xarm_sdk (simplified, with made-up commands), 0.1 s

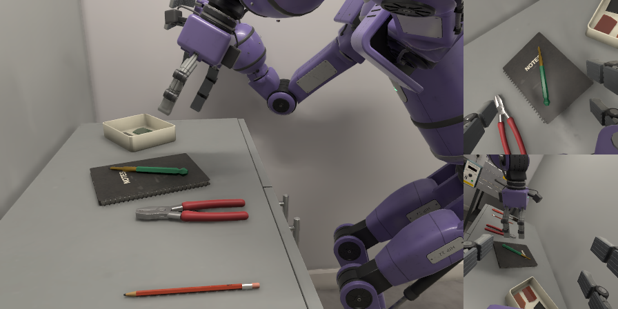R 560 20 265, 6 100 -7, 94 -3 34, 128. L 528 323 142, 47 14 -87, 5 -99 -14, 128. Camera 295 1025 339, 16 -91 -37, -99 -17 -1
right.set_servo_cartesian([560.1, 20.1, 265.3, 101.4, -69.5, 166.0])
right.set_gripper_position(850)
left.set_servo_cartesian([527.6, 322.9, 141.9, -171.2, -27.9, -1.3])
left.set_gripper_position(849)

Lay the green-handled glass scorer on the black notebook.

right.set_servo_cartesian([560.4, 20.3, 265.2, 101.5, -69.5, 165.9])
left.set_servo_cartesian([524.5, 321.8, 143.6, -171.0, -28.3, -1.3])
